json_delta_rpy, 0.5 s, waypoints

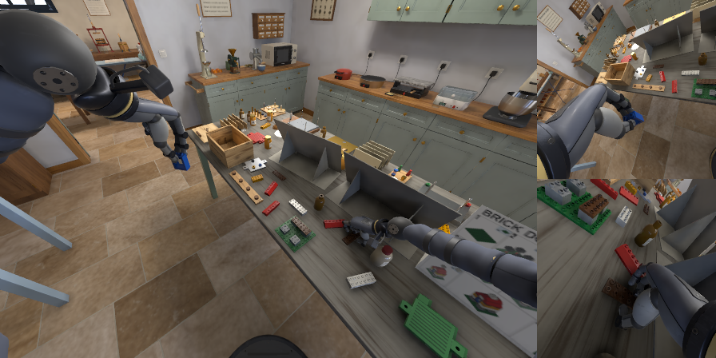R 526 -360 4, -1 0 -100, 85 52 -1, 26, tips 16 18 106, 16 76 108, 6 43 74, -10 40 66, -21 39 60. L 463 203 481, 1 0 -100, -99 14 -1, 10, tips 15 -33 124, 24 -58 126, 6 -59 125, -10 -43 56, -22 -42 51. Base. Head 0 43. Camera 134 0 710, 73 0 -68, 0 -100 0

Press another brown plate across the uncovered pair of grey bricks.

{"right": {"position": {"x": -0.3, "y": 0.3, "z": -10.0}, "rotation": {"roll": 0.0, "pitch": -0.1, "yaw": -0.1}, "grip": 0.17, "thumb": {"thumb_x": 1.0, "thumb_y": 5.0, "thumb_z": 0.0}, "index": {"index_x": 0.7, "index_y": -9.4, "index_z": -0.3}, "middle": {"middle_x": 0.0, "middle_y": -0.2, "middle_z": -0.7}, "ring": {"ring_x": 0.0, "ring_y": 0.0, "ring_z": 0.1}, "little": {"little_x": 0.3, "little_y": 0.0, "little_z": 0.0}}, "left": {"position": {"x": -0.3, "y": 0.1, "z": 0.1}, "rotation": {"roll": 0.0, "pitch": 0.1, "yaw": 0.1}, "grip": 0.00, "thumb": {"thumb_x": 2.4, "thumb_y": -20.5, "thumb_z": -7.0}, "index": {"index_x": -2.5, "index_y": 13.0, "index_z": -5.0}, "middle": {"middle_x": -0.1, "middle_y": 8.2, "middle_z": -3.9}, "ring": {"ring_x": -0.1, "ring_y": -0.2, "ring_z": -0.3}, "little": {"little_x": 0.3, "little_y": 0.0, "little_z": 0.0}}, "base": {"forward": 0.1, "left": 0.0, "turn_left": 0.0}, "head": {"pan": 0.1, "tilt": 0.0}}
